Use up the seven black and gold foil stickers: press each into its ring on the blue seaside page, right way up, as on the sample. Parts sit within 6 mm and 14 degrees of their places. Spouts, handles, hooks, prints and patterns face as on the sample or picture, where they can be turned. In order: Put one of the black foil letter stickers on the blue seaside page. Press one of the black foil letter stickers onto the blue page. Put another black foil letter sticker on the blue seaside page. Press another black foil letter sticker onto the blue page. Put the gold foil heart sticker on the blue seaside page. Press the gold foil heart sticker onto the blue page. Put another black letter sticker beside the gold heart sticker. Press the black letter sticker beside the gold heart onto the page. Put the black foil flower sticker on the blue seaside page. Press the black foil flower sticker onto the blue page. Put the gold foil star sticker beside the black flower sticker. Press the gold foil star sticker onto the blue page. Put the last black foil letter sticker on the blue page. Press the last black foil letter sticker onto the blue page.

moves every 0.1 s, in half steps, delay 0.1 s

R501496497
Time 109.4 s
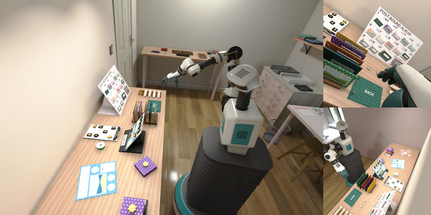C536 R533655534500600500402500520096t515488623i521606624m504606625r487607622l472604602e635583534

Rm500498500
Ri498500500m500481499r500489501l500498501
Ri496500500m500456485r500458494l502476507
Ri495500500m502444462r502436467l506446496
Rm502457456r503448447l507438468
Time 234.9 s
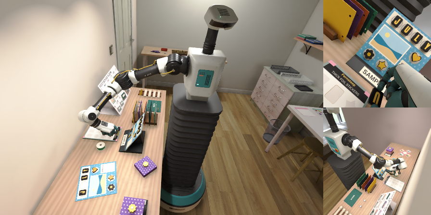C536 R434706447510599507599490511016t517525607i518567608m507545563r490543556l478542551e453623487

hold
hold
R503496501
R503498503t500511494i501489496
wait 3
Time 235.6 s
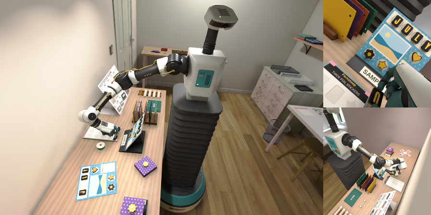C536 R434707447510599507599490510016t517525606i517568609m507545563r490543556l478542551e453623487

B501500500
B505500499
B510501499
R503496497 B516501498
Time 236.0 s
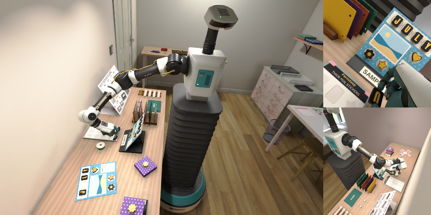C536 R434707447510599507599490510016t517526606i517568609m507545563r490543556l478542551e453623487

B522501498
B527501497
B531502497
B536502496
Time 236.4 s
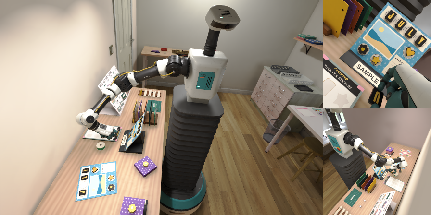C536 R433707439510599507599490510016t517526606i517568609m507545563r490543556l478542551e453624479

B540502495
B544502495
B547503495
B551503495
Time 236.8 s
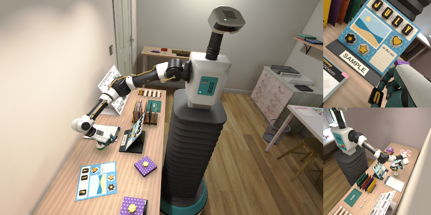C536 R432707425510599507599490509016t517526606i517568609m507545563r490543556l478542551e453623465

B553503494
B554502494
B555503494
B556503494
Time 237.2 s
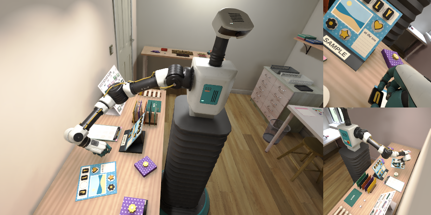C536 R431707406510599507599490507016t517526606i517568609m507545563r490543556l478542551e452623445

Rt499510496i502488494 B557503493
B557502493
B555503494
B554503494
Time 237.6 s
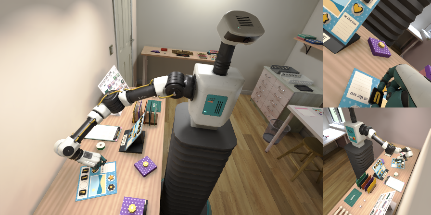C536 R429707385510599507599490505016t516526606i517568609m507545563r490543556l478542551e451623424

B552503494
B550502494
B546502495
B543502495
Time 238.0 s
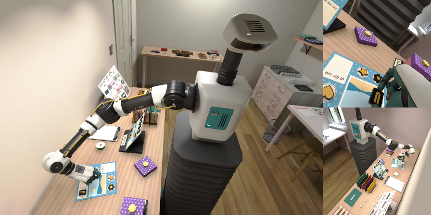C536 R427707366510599507599490503016t516526606i517568609m507545563r490543556l478542551e449623404

B539502496
B534502496
B530502497
B525501497
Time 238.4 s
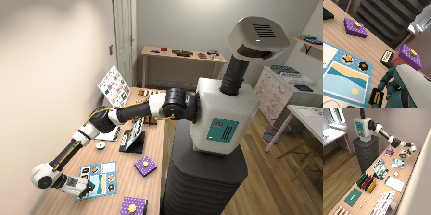C536 R425707351510599507599490502016t516526606i517568609m507545563r490543556l478542551e448623389

B520501498
B514501498
B509501499
hold
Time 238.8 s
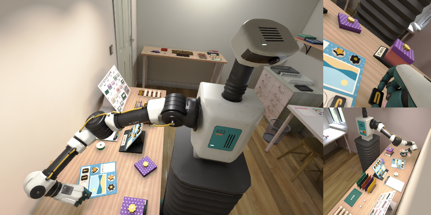C536 R424707343510599507599490501016t516526606i517568609m507545563r490543556l478542551e447623381

hold
hold
hold
hold
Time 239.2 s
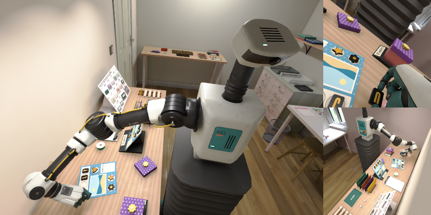C536 R424707343510599506599490501016t516526606i517568609m507545563r490543556l478542551e447623381

hold
R502506516497494503500
R500518537495486504500
R498530564492480507500
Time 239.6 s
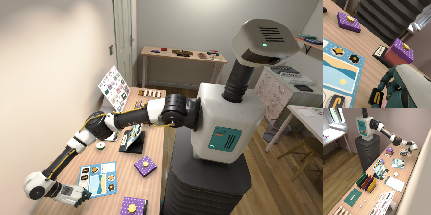C536 R424707343509599506600490502016t516526606i517568609m507545563r490543556l478542551e447623381

R496536577491476510500
R485536586493474509500
R474532580495474509500
R470522559496480506500
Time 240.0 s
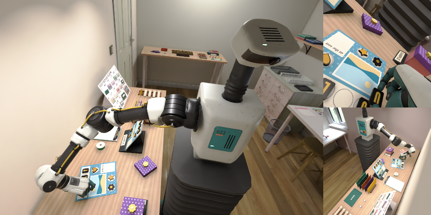C536 R421715358503600502598496519016t516526606i517568609m507545563r490543556l478542551e447620387

R474512538500486504500
R485502517
hold
Rt502510496i503487493
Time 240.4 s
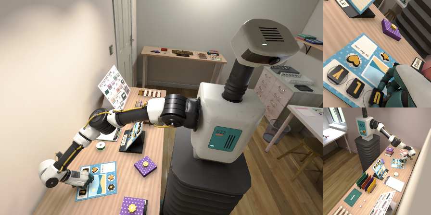C536 R416719367501600500596499529016t516526606i517568609m507545563r490543556l478542551e449624387

hold
hold
R502506499498508501500
R502514499498516501500
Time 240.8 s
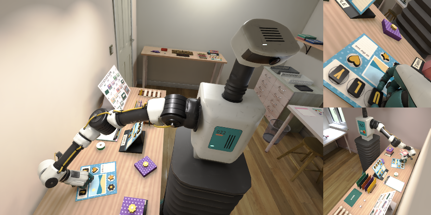C536 R416719367500600501596499529016t517525607i518567609m507545563r490543556l478542551e449624387

R504516499500514500500
R504510499
R504504499501502502500
hold
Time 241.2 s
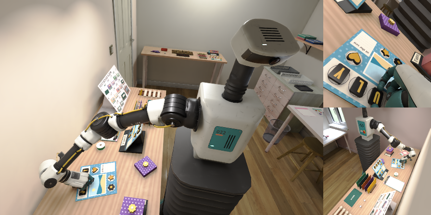C536 R415722367500600500598500521016t517525606i518568608m507545563r490543556l478542551e450628385

R504500500
hold
hold
R504498500t500505499i500494498
R504494500t500500501i500499500
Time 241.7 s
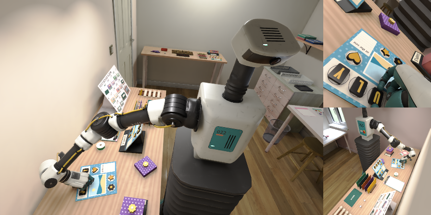C536 R415722367500600500598500521016t517525606i518568608m507545563r490543556l478542551e450627386

R504486500t500498500i500502500
R508476499t500495500i500504500
R525478503501500497500i500505500
R543488506502500495500i499504500m500499505r500499502l500499501
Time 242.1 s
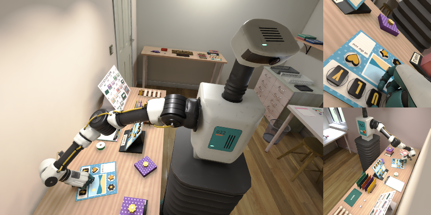C536 R416720367500600500598500521021t517522607i518570608m507545563r490543556l478542551e449624387

R540500508500500496500m500498507r500498506l501498505
R523504504m500499508r500498505l500498504
R506508500m500500506r500497504l501498506
R504508499m500500505r500499505
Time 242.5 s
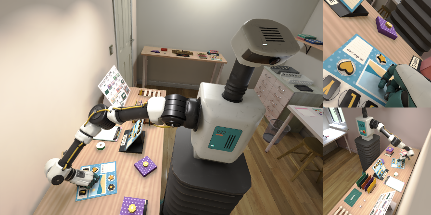C536 R422720368502600500598498521023t517520607i517573608m507543570r490541561l478540555e448620391

R504506499l501500504
Rt499500501l500500502
hold
Rr500500501
Rt499499502
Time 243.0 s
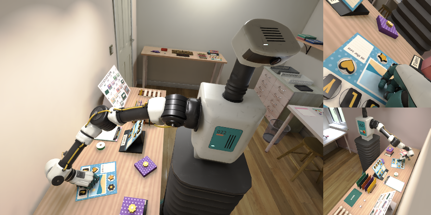C536 R421721368501600500598499521022t517522605i517573608m507543574r490540565l478539559e449621390

R506496500
R506484500t499498503
R506480500501500497500
Rt500500501i499500500
R504490499t500501499
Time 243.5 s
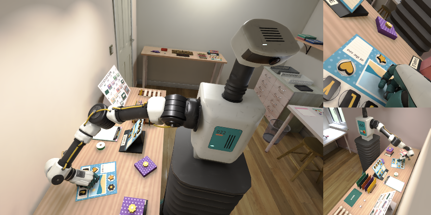C536 R422719368502600501598498521023t516520608i517573608m507543574r490540566l478539559e447618391

Rt501501499
hold
R506492498t500495500i499505500
R509476490501500493500t499489509i499513511
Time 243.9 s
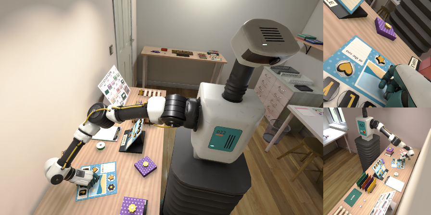C536 R422719368503600501598497521023t516521607i516573608m507543574r490540566l478539559e447618390

R514456477503500486500t499488511
R524442458504500479500
R534438445506500476500t499496504i500502503
R541440436506500478500t498499502
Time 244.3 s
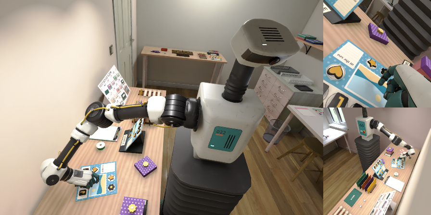C536 R424712364511599502597489521041t516509617i515586619m507543574r490540566l478539559e446616388

R544442433504500479500t500499501
R543448435503500481500
R538458444502500484500
R525474466503500490500
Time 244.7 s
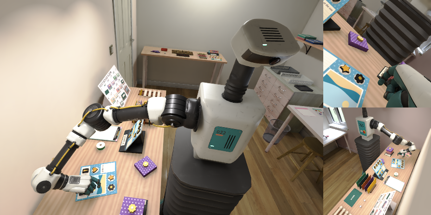C536 R432701351525597505594474520043t515507619i515587620m507543574r490540566l478539559e445616384

hold
hold
hold
hold
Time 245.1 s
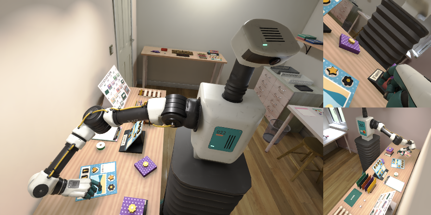C536 R435699347529595506593470520043t515507619i515587620m507543574r490540566l478539559e445618383

hold
hold
hold
hold
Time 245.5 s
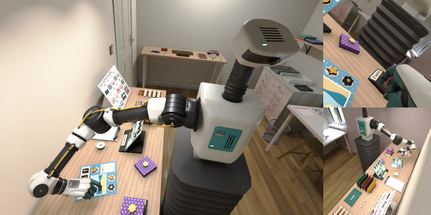C536 R435699347529595506593470520043t515507619i515587620m507543574r490540566l478539559e445618383

hold
hold
hold
